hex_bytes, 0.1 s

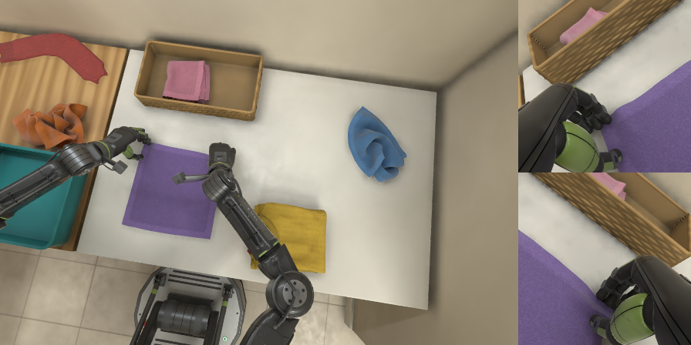R -137 881 204, -13 99 0, 3 0 100, 19, tips 15 31 124, 21 65 125, 4 64 125, -13 60 122, -27 62 109. L -373 879 246, 17 98 -6, -33 0 -94, 34, tips 15 -22 125, 20 -71 126, 4 -71 125, -12 -72 121, -28 -74 109. Base. Camera 897, 0 98 19, 100 0 0

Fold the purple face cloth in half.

8007F6805800800800E7780C8917DB8007B77F38027CE7F6800800800800800800800800800800800800B667FF7BC80080D84D8008048567FF80182C80180083E802800800800
